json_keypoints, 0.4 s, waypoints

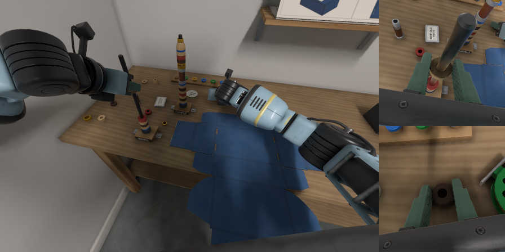R 772 -205 818, 75 -10 -65, -13 -99 1, 29. L 581 121 1022, 71 -29 -64, -38 -92 0, 29. Base. Head -6 49. Camera 208 -8 1258, 66 -7 -75, -10 -99 0
{"right": {"points": [681.5, -192.1, 896.3, 774.9, -180.2, 818.1, 768.8, -228.8, 818.6]}, "left": {"points": [495.9, 156.4, 1099.2, 571.7, 98.7, 1022.2, 590.4, 144.2, 1022.2]}, "base": [0.0, 0.0, 0.000], "head": [-0.101, 0.851]}

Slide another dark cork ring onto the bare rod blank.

{"right": {"points": [681.3, -192.2, 896.1, 774.7, -182.2, 818.1, 769.0, -227.0, 818.6]}, "left": {"points": [494.5, 156.3, 1012.3, 571.0, 100.4, 935.2, 588.2, 142.2, 935.2]}, "head": [-0.101, 0.849]}
